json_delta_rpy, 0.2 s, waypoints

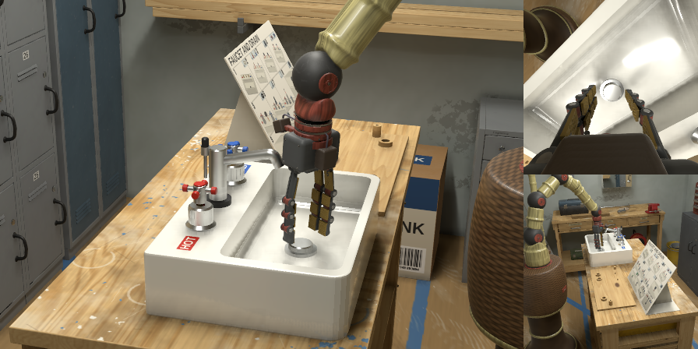R 325 480 948, 5 0 -100, 20 98 1, 60. Base. Camera -469 1630 1606, 57 -73 -37, -79 -62 2

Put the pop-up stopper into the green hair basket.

{"arm": {"position": {"x": -31.4, "y": -24.7, "z": 90.0}, "rotation": {"roll": -0.3, "pitch": 0.5, "yaw": -0.8}}, "base": {"forward": -0.4, "left": 0.9, "turn_left": 0.0}}
